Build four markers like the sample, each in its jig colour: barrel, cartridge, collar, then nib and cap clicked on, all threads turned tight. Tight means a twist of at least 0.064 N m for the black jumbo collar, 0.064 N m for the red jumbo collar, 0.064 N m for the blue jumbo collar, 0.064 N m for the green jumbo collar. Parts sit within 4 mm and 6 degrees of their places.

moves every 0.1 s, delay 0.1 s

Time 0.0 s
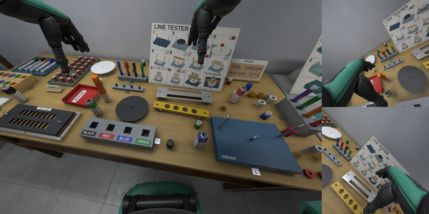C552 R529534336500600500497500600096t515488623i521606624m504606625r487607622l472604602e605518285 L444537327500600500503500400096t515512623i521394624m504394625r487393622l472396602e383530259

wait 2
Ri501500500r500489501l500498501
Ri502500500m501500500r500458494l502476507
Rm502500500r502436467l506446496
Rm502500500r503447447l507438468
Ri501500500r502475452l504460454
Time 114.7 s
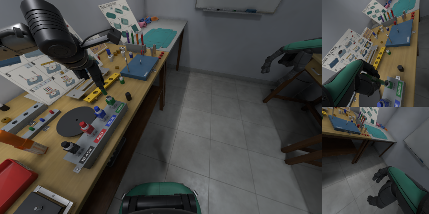C551 R606556338500600500477500597047t515516625i524577625m506578625r491541566l479539560e632529236 L449564330500600500547500412007t515464624i523443625m506440625r490457556l478458551e387528265

hold
hold
L500499500
hold
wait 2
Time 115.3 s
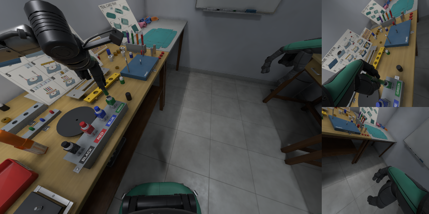C551 R606556338500600500477500597047t515516625i524577625m506578625r491541566l479539560e632529236 L450565330500600500547500412007t515464624i523443625m506440625r490457556l478458551e387528265

L501503501499500501500
L501506501498500502500
L501507501498500502500
L501507501499500502500
L501506500499500501500
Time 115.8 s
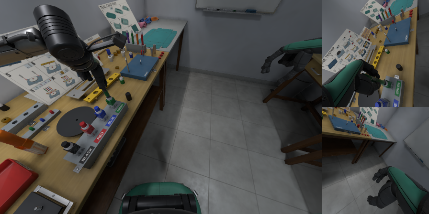C551 R606556338500600500477500597047t515516625i524577625m506578625r491541566l479539560e632529236 L450566330498600498547499412007t515464624i523443625m506440625r490457556l478458551e388529267

L500504499
L500503500
L500503500
L500504500
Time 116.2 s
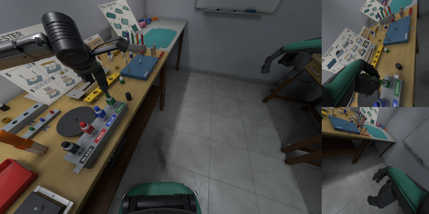C551 R606556338500600500477500597047t515516625i524577625m506578625r491541566l479539560e632529236 L450569330497600497547499412007t515464624i523443625m506440625r490457556l478458551e388529268

L500505499
hold
L499504500
hold
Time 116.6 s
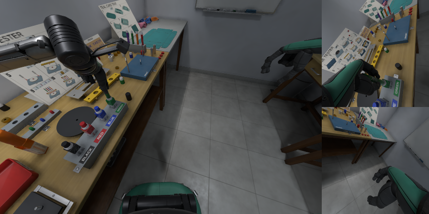C551 R606556338500600500477500597047t515516625i524577625m506578625r491541566l479539560e632529236 L450570331497600497547499412007t515464624i523443624m506441625r490457556l478458551e388530268

hold
hold
Lt500494498i500502499m500504498
Lt500499500i500501500m500501500
Lt500501500i500499500m500499500
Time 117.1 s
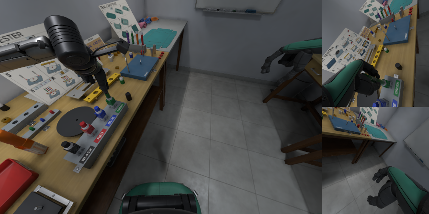C551 R606556338500600500477500597047t515516625i524577625m506578625r491541566l479539560e632529236 L450570331497600497547499412007t515464624i523443624m506441625r490457556l478458551e388530268

Lt500501500i500498500m500498500
Lt500502500i500497500m500497500
Lt500502500i500497500m500497500
Lt500508499i500491500m500493500r500500503l501502502
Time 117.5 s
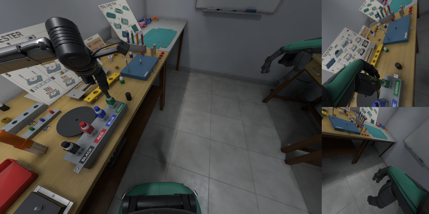C551 R606556338500600500477500597047t515516625i524577625m506578625r491541566l479539560e632529236 L450571330497600497547499412012t515466625i524441624m506439625r490457556l478458551e388530267

Lt500507500i500493501m500495500r500501504l501503503
Lr500502507l501502506
Ll500501505
L500496500r500500504
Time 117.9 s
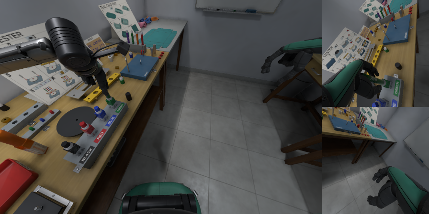C551 R606556338500600500477500597047t515516625i524577625m506578625r491541566l479539560e632529236 L450571330497600497547499412025t515473624i524433625m506433625r490459560l479461554e388530267

L500489499r500500502l500500502
L500479499501500499500r500500502l500500502
L499471499i500499500
L499465499501500499500r500500502
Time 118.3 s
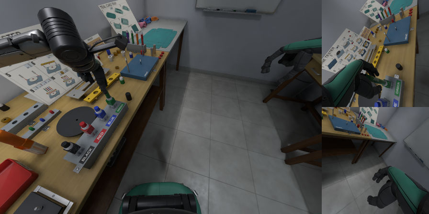C551 R606556338500600500477500597047t515516625i524577625m506578625r491541566l479539560e632529236 L450566330498600498547499412026t514474625i524433625m506433625r490459564l479461558e388529267

L499463499501500498500e501485499
L498468502501500498500
L495478507501500499500r500501500
L494490510
